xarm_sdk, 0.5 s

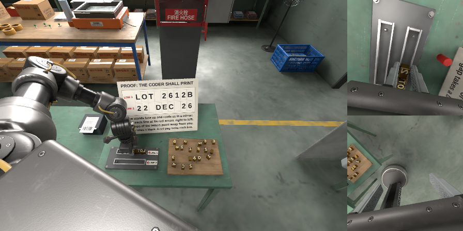R 440 -317 396, 0 0 -100, 0 -100 0, 110. L 345 396 27, 0 0 -100, 89 45 0, 27. Base. Head 28 50. Camera 118 36 743, 57 30 -77, 47 -88 0
right.set_servo_cartesian([440.2, -317.2, 395.6, -180.0, 0.0, 0.0])
right.set_gripper_position(850)
left.set_servo_cartesian([345.0, 395.7, 27.2, 180.0, -0.2, 116.5])
left.set_gripper_position(208)
base.move(0.0, 0.0, 0.0)
head.move(27.9, 49.9)

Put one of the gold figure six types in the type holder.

right.set_servo_cartesian([440.6, -317.5, 395.5, -180.0, 0.0, 0.0])
left.set_servo_cartesian([345.4, 395.8, 44.7, 180.0, -0.1, 116.5])
head.move(27.8, 49.9)
